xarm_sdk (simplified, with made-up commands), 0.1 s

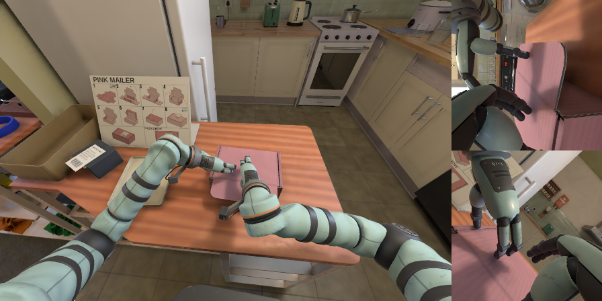R 460 9 908, 44 7 -89, 88 15 45, 81, tips 14 -11 103, 18 89 104, 4 90 106. L 502 87 892, 58 -21 -78, 21 97 -11, 53, tips 13 -6 104, 18 -72 106, 3 -72 105. Base. Head 9 38. Camera 154 13 1347, 68 12 -73, 15 -99 -2
right.set_servo_cartesian([460.1, 9.4, 908.5, 153.4, 0.4, 99.3])
right.set_gripper_position(850)
right.move_thumb(14.3, -11.0, 103.0)
right.move_index(17.6, 88.9, 103.9)
right.move_middle(3.7, 89.8, 105.6)
left.set_servo_cartesian([502.2, 86.8, 892.3, -172.3, 37.7, 172.7])
left.set_gripper_position(557)
left.move_thumb(12.8, -6.5, 103.8)
left.move_index(17.9, -71.7, 105.7)
left.move_middle(3.2, -72.2, 105.4)
base.move(0.0, 0.0, 0.0)
head.move(8.6, 38.0)

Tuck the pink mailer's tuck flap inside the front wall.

right.set_servo_cartesian([460.6, 9.7, 907.9, 153.4, 0.3, 99.3])
right.move_thumb(13.3, -11.0, 103.0)
right.move_index(17.8, 89.5, 103.7)
left.set_servo_cartesian([514.3, 88.8, 896.7, -171.3, 37.3, 173.3])
left.set_gripper_position(604)
left.move_thumb(22.3, -4.0, 104.8)
left.move_index(17.9, -78.2, 105.7)
left.move_middle(3.2, -78.2, 105.4)
base.move(0.0, 0.1, 0.0)
